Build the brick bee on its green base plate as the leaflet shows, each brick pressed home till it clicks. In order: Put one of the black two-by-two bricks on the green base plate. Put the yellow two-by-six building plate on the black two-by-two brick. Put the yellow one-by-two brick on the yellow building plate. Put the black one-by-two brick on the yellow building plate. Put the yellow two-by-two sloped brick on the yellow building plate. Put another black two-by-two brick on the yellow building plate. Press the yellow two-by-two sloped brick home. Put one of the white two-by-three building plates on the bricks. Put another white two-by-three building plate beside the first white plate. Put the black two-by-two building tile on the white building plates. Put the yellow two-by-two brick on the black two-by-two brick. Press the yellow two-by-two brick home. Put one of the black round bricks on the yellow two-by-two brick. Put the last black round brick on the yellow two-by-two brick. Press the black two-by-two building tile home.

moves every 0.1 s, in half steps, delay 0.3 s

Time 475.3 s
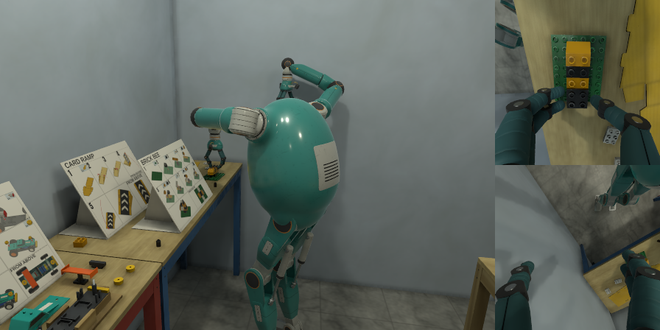C515 R555550759500600499436499423126t500425646i512574647m488574647e622524745 L459630729502600498404502529037t500528645i512473646m488474646e447554658

L499500480502596501500
L498500479502598501500
L498500479503598499500
L499502480503594499500
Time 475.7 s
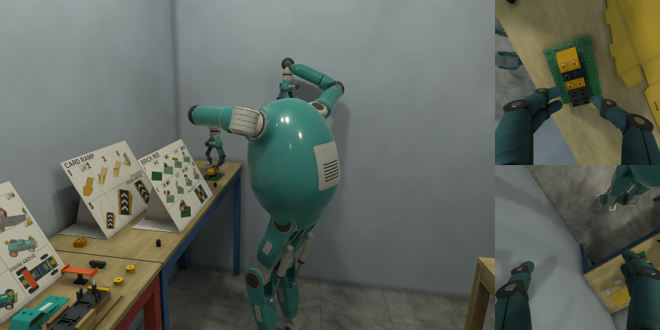C515 R556550759500600499436499423126t500425646i512574647m488574647e622524745 L459626727500600499423501563045t500531645i512470646m488469646e444552656

L499508484503576499500
L498512489501554498500
L500514493500528500500
L499516497
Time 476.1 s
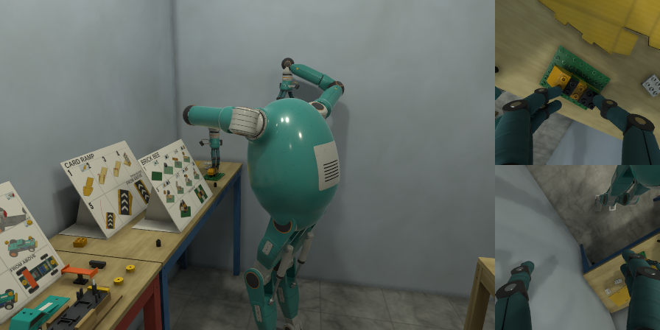C515 R555550759500600499436499423126t500425646i512574647m488574647e622524745 L459626723500600502483498599046t500532645i512469646m488469646e439551651

L498518499500500500500i500497502
L497522498501500498500
L497526498i500496502
L495530497503498499500i500496503
